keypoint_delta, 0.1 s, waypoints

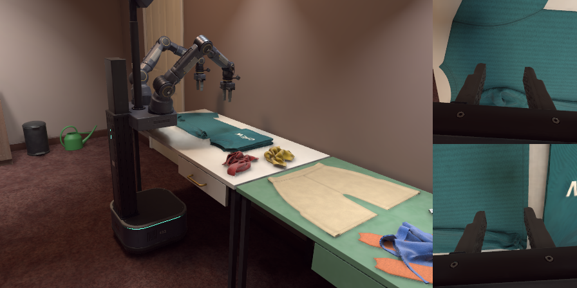R 82 478 2270, 0 100 0, 60 0 -80, 46. L -124 480 2665, 0 100 0, 56 0 -83, 46. Base. Camera 1491, 1 33 94, 100 -2 0

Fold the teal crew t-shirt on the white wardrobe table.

R513504502490500492509500509 L506504507507500505507500505 B500500500
